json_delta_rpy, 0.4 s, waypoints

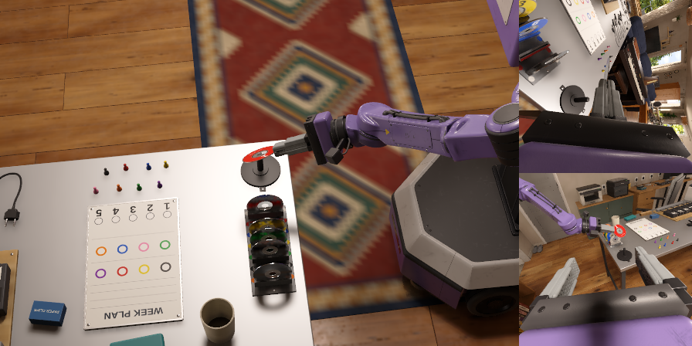R 479 -71 298, 29 92 -26, 95 -29 4, 94. L 616 266 157, 92 -10 -37, 25 -58 78, 1. Camera 693 1364 1602, -2 -58 -81, -100 9 -4

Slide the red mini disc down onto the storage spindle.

{"right": {"position": {"x": 0.1, "y": 0.0, "z": 0.1}, "rotation": {"roll": 0.0, "pitch": 0.1, "yaw": 0.0}}, "left": {"position": {"x": -1.8, "y": -59.8, "z": -57.2}, "rotation": {"roll": -28.6, "pitch": -2.8, "yaw": 12.7}, "grip": 0.00}}
